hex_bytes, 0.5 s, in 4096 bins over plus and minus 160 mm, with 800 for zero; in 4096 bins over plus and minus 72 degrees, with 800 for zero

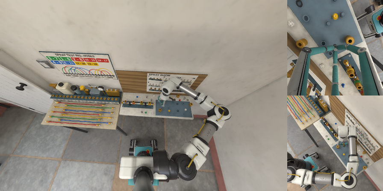R 179 906 399, 0 100 0, -90 0 -44, 8, tips 0 -10 199, 10 6 200, -10 6 200. Base. Camera 979, 0 88 47, 100 1 0

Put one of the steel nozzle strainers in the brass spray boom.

5CABF2637800800800FFF800800800800800800800800800800800800
